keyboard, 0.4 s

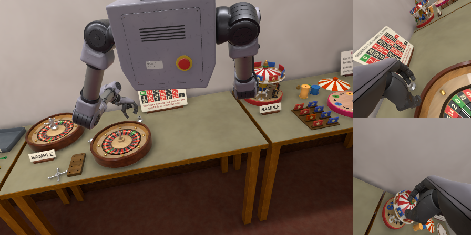R 333 440 1235, 15 98 14, 13 -16 98, 10, tips 15 29 124, 22 64 126, 5 44 74, -11 40 66, -27 38 59. L -356 762 1177, 2 100 1, -71 2 -70, 40, tips 15 -20 124, 23 -75 125, 5 -74 125, -11 -40 66, -27 -38 60. Base. Camera 879, -6 57 82, 99 10 0

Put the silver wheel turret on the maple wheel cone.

L> d11 f12 w40 q15
